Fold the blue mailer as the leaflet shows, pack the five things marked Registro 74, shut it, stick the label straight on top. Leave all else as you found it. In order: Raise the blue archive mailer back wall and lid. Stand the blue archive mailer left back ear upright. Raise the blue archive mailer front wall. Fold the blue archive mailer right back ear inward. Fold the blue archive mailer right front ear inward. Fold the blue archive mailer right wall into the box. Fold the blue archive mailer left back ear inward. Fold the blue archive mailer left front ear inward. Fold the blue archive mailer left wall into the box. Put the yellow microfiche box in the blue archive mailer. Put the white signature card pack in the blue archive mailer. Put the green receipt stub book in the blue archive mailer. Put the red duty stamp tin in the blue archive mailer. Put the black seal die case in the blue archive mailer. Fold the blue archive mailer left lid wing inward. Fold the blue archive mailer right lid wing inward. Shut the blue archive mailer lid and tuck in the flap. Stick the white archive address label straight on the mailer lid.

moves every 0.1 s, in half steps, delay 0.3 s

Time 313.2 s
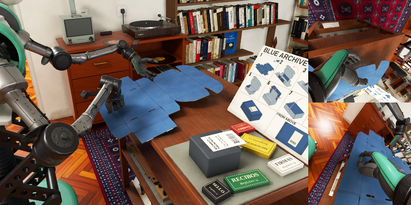C527 R456639499513599504476499597000t533578594i529611621m505540564r490538559l478537554e433600395 L502619589588500453493401486069t515495624i521411625m504410625r488410621l473409609e387593558

L542500463
Ri500497501 L543498465
R502492499 L533500472
R502480499 L517498485
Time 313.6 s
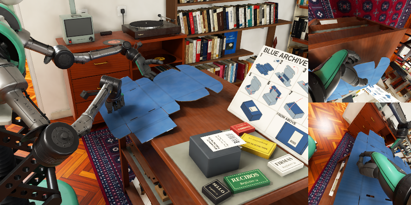C527 R456639499513599504476499597000t533578594i529611621m505540564r490538559l478537554e433600395 L509619583588500453492401486069t515495624i521411625m504410625r488410621l473409609e392590556

R500468500 L504500494505500497500
R498462501i500501500 L498500496514500493500
R503470505503508501500i500502499 L495502494521500489500
R509486513508520503500 L496500491523500488500
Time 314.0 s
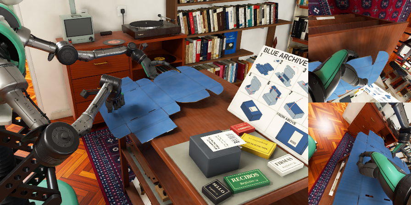C527 R456637499513599504475500597000t533578594i529608622m505540564r490538559l478537554e434600395 L515619577588500453492401486069t515495624i521411625m504410625r488410621l473409609e397585554

R512498519511530504500 L496500493517500489500l499499500
R512504521513534503500 L498498496508500494500l499498499
R512504521514534502500 Ll500499500
R514506520515534504500
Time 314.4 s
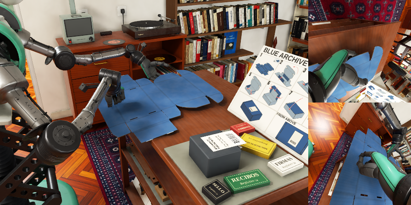C527 R457632501513599505482497598000t533578594i529609621m505540564r490538559l478537554e434599396 L515620576588500453486405474069t515495624i521411625m504410625r488410621l473409609e394592552

R512504521515534504500
R512506521513534503500
R512506521513534503500 Ll500501501
R512506521514534502500
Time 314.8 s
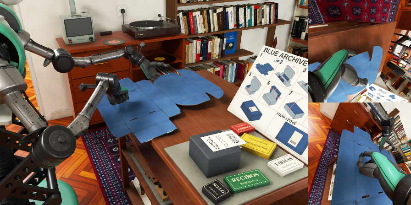C527 R460633505512599512505487599000t533578594i529610621m505540564r490538559l478537554e430603396 L515620576588500453484406470070t515495624i521411625m504410625r488410621l472408608e392593551

R512506521514534502500
R512510521513534503500
R512516519513532503500
R509526518512528501500
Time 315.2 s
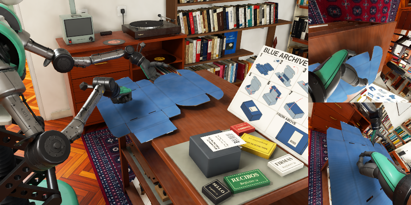C527 R463634509513597518529479593000t533578594i529610621m505540564r490538559l478537554e424608399 L515620576588500453484406470069t515495624i521411625m504410625r488410621l473409609e392593551

R506532513507520501500
R503534505503512501500
R500530500500504500500 Ll500498499
Ll500497499
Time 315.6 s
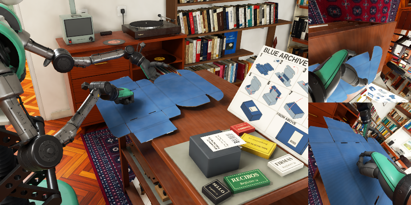C527 R465637514515596524549472582000t533578594i529610621m505540564r490538559l478537554e416614404 L515620576588500453484406470069t515495624i521411625m504410625r488410621l473411609e392593551

hold
Ri499497502 Ll499497499
hold
L500496500503500501500l499500500
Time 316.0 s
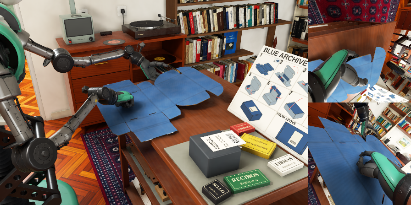C527 R465640515517595527553468579000t533578594i529613620m505540564r490538559l478537554e413615405 L514619575588500453483406470069t515495624i521411625m504410625r488410621l473410609e392593551

Ri499493503 L496486496512504496500e484512508
R502514499 L489474492521508492500l499502501e470520515
Ri499492503 L486468489526510489500e463522521
Ri499491504 L485466487529510490500e464518522
